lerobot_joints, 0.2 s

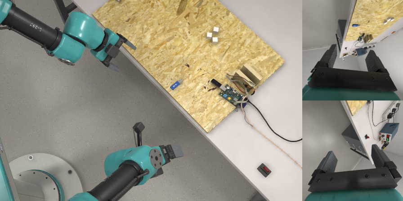R joints -5 32 104 94 -20 -12, 659 -203 226, 66 -3 -75, 75 -4 66, 94. L joints -8 31 116 -44 1 -24, 672 158 242, 52 -35 -78, 83 40 38, 79. Camera 543 -343 1267, 14 30 -95, 91 -41 0
{"right_j1.pos": -4.5, "right_j2.pos": 31.9, "right_j3.pos": 104.2, "right_j4.pos": 94.4, "right_j5.pos": -20.0, "right_j6.pos": -12.3, "right_grip.pos": 100, "left_j1.pos": -8.2, "left_j2.pos": 31.0, "left_j3.pos": 116.3, "left_j4.pos": -44.4, "left_j5.pos": 1.5, "left_j6.pos": -24.2, "left_grip.pos": 84}

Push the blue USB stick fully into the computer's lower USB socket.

{"right_j1.pos": -5.6, "right_j2.pos": 34.8, "right_j3.pos": 101.8, "right_j4.pos": 86.2, "right_j5.pos": -20.0, "right_j6.pos": -16.9, "right_grip.pos": 100, "left_j1.pos": -6.4, "left_j2.pos": 32.7, "left_j3.pos": 116.7, "left_j4.pos": -59.6, "left_j5.pos": -2.4, "left_j6.pos": 0.6, "left_grip.pos": 82}
